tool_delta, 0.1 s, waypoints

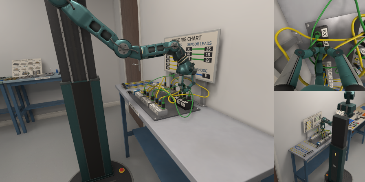R 258 245 759, 1 100 1, -93 1 36, 1, tips 0 -9 151, 7 4 151, -8 5 151. Base. Camera 1230, -2 30 95, 100 6 0

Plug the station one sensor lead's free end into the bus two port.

R500501503501499500505t500516491i482489487m519489487 B500500500
